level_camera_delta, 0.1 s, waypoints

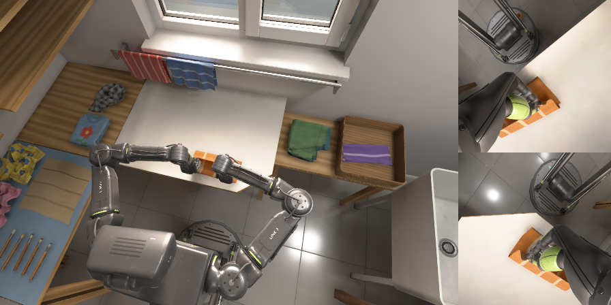R -51 999 342, 17 70 69, -19 71 -68, 0, tips 13 44 124, 22 46 124, 4 52 126, -13 47 122, -28 49 109. L -246 1000 394, 18 71 69, 18 -71 68, 0, tips 10 -43 124, 18 -50 125, 2 -49 127, -13 -47 122, -28 -49 110. Base. Camera 1887, -6 92 39, 100 7 0

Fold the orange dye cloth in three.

R497511490500500499501t506526488i497489495m500492496r500500500l500500500 L498511490500499500500t508474488i502515494m502510495r500500500 B500500500
